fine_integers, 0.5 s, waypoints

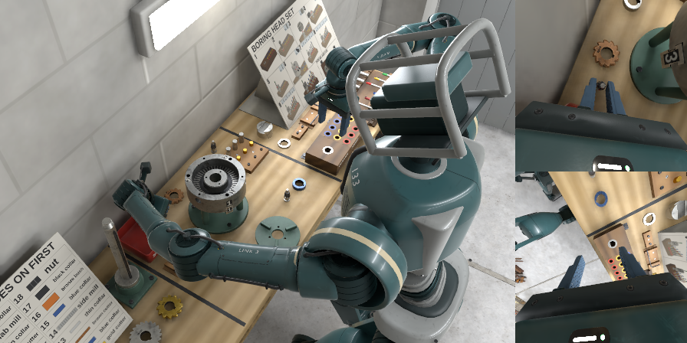R 310 -269 199, 0 0 -100, 97 -23 0, 63. L 629 111 37, 9 -50 -86, -98 -18 0, 19. Base. Camera -70 725 1219, 35 -55 -76, -85 -53 0
31038,-26888,19921,-24643,-19448,-66,6281,62894,11150,3730,21071,-17585,5718,1864,0,0,0

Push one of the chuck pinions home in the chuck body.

31364,-25546,20068,-23377,-20703,-291,3981,62913,11112,5176,21078,-17590,5708,0,-18,-5,-2
